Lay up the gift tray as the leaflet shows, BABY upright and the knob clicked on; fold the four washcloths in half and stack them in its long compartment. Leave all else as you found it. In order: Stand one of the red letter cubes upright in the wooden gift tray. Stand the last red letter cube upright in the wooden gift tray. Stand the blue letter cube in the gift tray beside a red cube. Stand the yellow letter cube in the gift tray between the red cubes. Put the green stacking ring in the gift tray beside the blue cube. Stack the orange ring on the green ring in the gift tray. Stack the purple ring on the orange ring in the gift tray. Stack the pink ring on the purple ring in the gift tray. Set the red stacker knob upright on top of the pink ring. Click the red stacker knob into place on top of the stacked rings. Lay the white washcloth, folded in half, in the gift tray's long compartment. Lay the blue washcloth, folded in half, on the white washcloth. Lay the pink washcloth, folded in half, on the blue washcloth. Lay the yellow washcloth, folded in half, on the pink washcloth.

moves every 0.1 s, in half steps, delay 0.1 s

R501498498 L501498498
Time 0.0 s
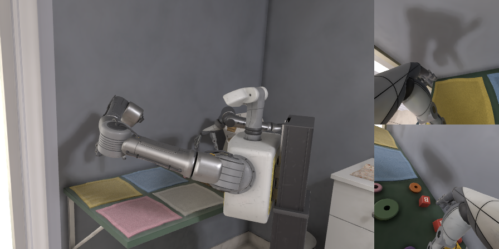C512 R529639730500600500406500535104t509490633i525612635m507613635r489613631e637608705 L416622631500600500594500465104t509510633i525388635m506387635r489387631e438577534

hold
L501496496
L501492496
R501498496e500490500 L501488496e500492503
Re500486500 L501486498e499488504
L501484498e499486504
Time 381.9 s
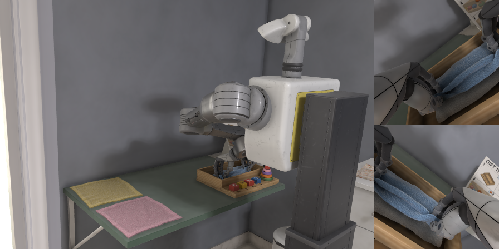C512 R582655697491599512436485576005t518543633i525564636m507564636r489558631e678565656 L547655667491599511563514424005t518455632i524434635m506433636r489438632e503572594

R495498504502500504500t501517493 L495498504503500502500t501487495
R496500502503500502500t501517493 L496498502503500502500t501487495
R496498502t501517493 L497498501t501487495
R497498501502500501500t501517493 L497498501502500501500t501487495
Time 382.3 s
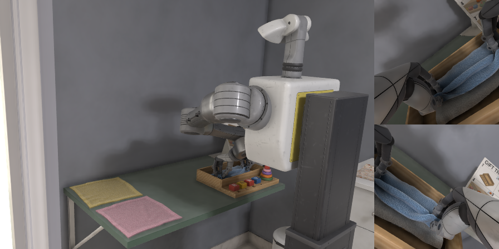C512 R581655698489598513437483575004t518544633i525564636m507564636r489558631e678567655 L545655668489599513563517424005t518455632i524434635m506433636r489438632e503572594

R498498499502500501500t501517493 L497498501t501487495
R499498497t501517493 Lt501487495m500507497
Rt501517493 Lt501487495
Rt501517493 Lt501487495
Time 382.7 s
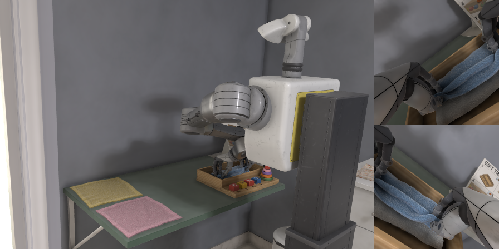C512 R580655698488598514437482575004t518544633i525564636m507565636r489558631e678568655 L545656669488598513563518424005t518455632i524434635m506433636r489438632e504572594

Rt501517493 Lt501487495
Rt501517493 Lt501487495
R498498499t501517493 Lt501487495
R497498501t501517493 L498498499502500501500t501487495
R497496501502500501500t501517493 L496498500t501487495
R497496501t501517493 L495496501t501487495
R496496502502500501500t501517493 L495496501502500501500t501487495
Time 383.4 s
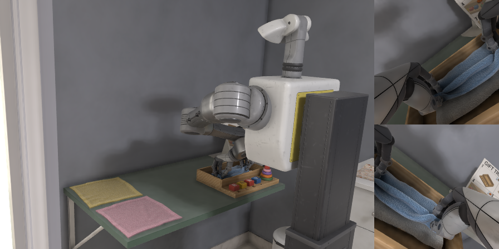C512 R580655699488598514437481575004t518544633i525564636m507565636r489558631e678568655 L545656669488598514563518424005t518455632i524434635m506433636r489438632e504572594

R496496502t501517493 L496496502t501487495
R496498502t501517493 L496498502502500501500t501488495
R497498501502500501500t501517493 Lt501488495
R497498501t501517493 L498496499t501487495
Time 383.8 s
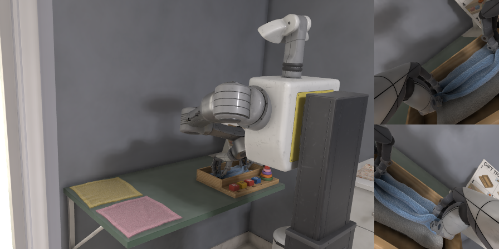C512 R579655700488598515437480575004t518544633i525564636m507565636r489558631e677569655 L544655670488598514562519424005t518455632i524434635m506433636r489438632e504572594

Rt501517493 L498496499t501488495
Rt501517493 Lt501488495
Rt501517493 Lt501488495
Rt501517493 Lt501487495
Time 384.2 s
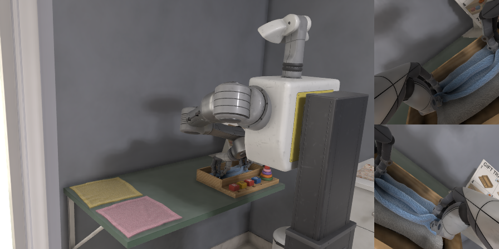C512 R579655700487598516437480575004t518544633i525564636m507565636r489558631e677569655 L544655671487598515562519424005t518455632i524434635m506433636r489438632e504572595

Rt501517493 Lt501487495
Rt501515494i498487495m500493496 Lt500489495i499512496m500506497
R499496497498500499500t500507497i498492497m500496497r500504500 L499498497498500499500t499496499i499507498m500504498r500498500
R499496497497500498500t499497501i499498499m500499499r500506500 L499498497497500498500t498507501i500501499m500500499r500495500
R499498497495500497500t498489502i500505500m500504500r500510500 L500498496498500496500t498513503i500496500m500497500r500491499
R500498496496500495500t498491502i500502500m500502500r500506500 L501498494498500496500i500497500m500499500r500495499
R504496493496500495500t498489501i500505500m499505500r500507500 L503496495496500495500t498512502i500493501m500496501r500494500
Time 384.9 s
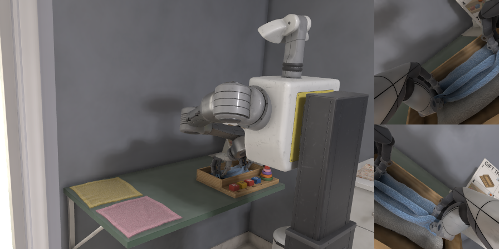C512 R579655700488598513437482575010t517539634i525565635m507565635r489564631e676568656 L544655670489599513563517424012t517462633i525434635m507432635r489433632e503572594

R505494491494500494500t499497500i500501500m500501500r500502500 L504494493494500494500t499504500i500497500m500498500r500498500
R504494493t499497500i500504500m500504500r500504500 L504494493493500496500t499504500i500495500m500495500r500495500
R504494493495500497500t500501500i500501500m500501500r500501500 L504496493495500497500t500499500i501500500m500499500r500499500
R504496493495500497500t500497500i500504500m500504500r500504500 L504496493498500496500t500503500i500497500m500496500r500496500
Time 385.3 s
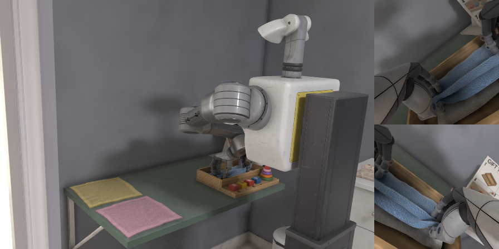C512 R580655699492599510436487576022t515531635i525569636m507569635r489569631e676565658 L544655669492599510563513424026t515471635i525429635m507429635r489429631e502571594

R504494493496500495500t500499500i500501500m500501500r500501500 L502494492498500496500t500501500m500498500r500499500
R502494492498500496500t499495500i500504500m500504500r500505500 L502494492495500497500t499505499i500495500m500495500r500495500
R502494492498500496500t500499500i500501500m500501500r500501500 L502496492495500497500t500501500i500499500m500499500r500499500
R504496493497500498500t499496500i500504500m500504500r500504500 L505496491t499504500i500497500m500497500r500496500
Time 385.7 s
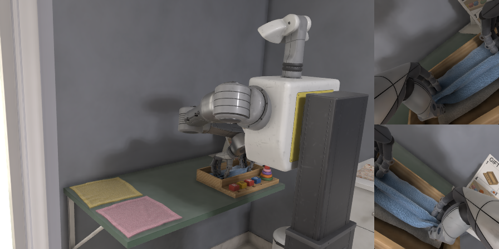C512 R581654698494600507436491576027t515529635i525572636m507572635r489573631e676563658 L545654668494600506563509423032t515473634i525425635m507425635r489425631e502571594

R504494493497500498500t500499500i500501500m500501500r500501500 L505496491498500496500t500502500r500499500
R504494493t499496500i500504500m500504500r500504500 L504494493t499505500i500495500m500495500r500495500
Rt499494500i500506500m500506500r500506500 L501496494t499507500i500493500m500493500r500493500
R501498494t499491500i500509500m500509500r500509500
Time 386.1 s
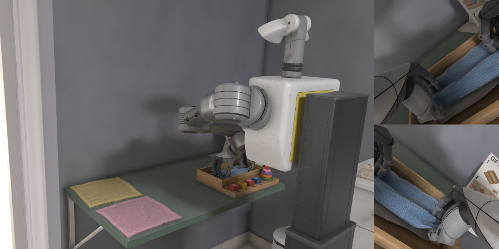C512 R582653697496600505436493577033t514526635i525575636m507575635r489576631e676561659 L546654667496600504564506423039t514477634i525422635m507422635r489421631e501571594

R500498496m500507500 Li500496500m500496500
hold
hold
hold
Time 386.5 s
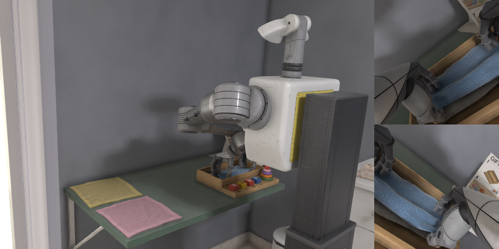C512 R582653697496600505436493577050t513518635i525584636m507584635r489585631e676561659 L546654667496600504564506423051t513483634i525416635m507415636r489415631e501571594

hold
hold
hold
hold
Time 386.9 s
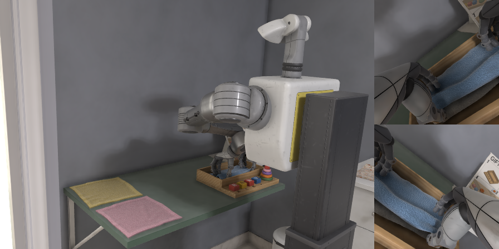C512 R582653697496600505436493577051t513517635i525584636m507585635r489585631e676561659 L546654667496600504564506423051t513483634i525415635m507415636r489415631e501571594

hold
hold
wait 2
R499486497 L499486497
R499472497498500499500 L498472496
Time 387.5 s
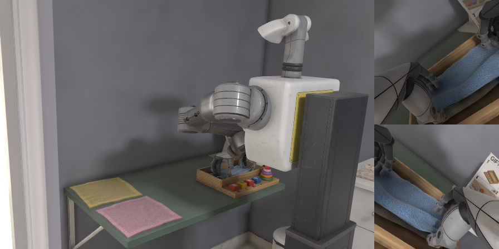C512 R582653697496600505436493577051t513517635i525584636m507585635r489585631e676561659 L546654667496600504564506423051t513483634i525415635m507415636r489415631e501571594

R497456498 L491456495498500499500
R491446495498500496500e492456514 L486446489497500498500t500501500r500499500e474474500
R483438490496500495500t500497500i500504500m500503500r500503500e488452516 L478438486495500497500t499504500i500496500m500496500r500496500e463470496
R476436485496500495500t499494500i500506500m500506500r500506500e484456514 L474438482495500497500t499506500i500494500m500494500r500494500e459468494
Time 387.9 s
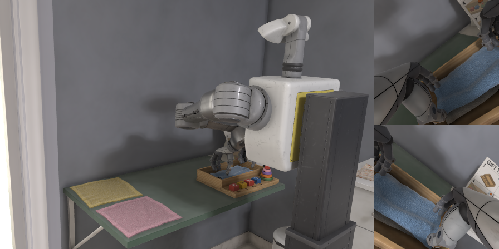C512 R581646696497600504436495577051t513517635i525584636m507585635r489585631e676555660 L545646666497600503564505423051t513483634i525415635m507415636r489415631e497566594

R474442482496500495500 L471442482496500495500e460468492
R474452482 L474454482495500497500e464476490
R479466485497498498500t500499499 L479466485497500498500
R486476489497498498500 L484476488497500498500
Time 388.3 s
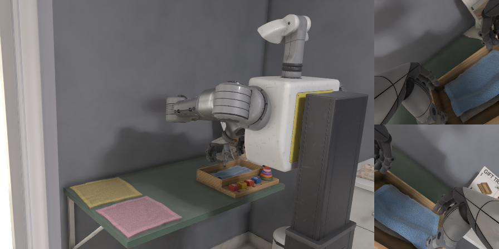C512 R576635694499600501436499577062t512512635i525590636m507590635r489591631e673547663 L540635663500600500564500423062t512488634i525410635m507410635r489409631e488560592

R493486493
L496494495
hold
hold
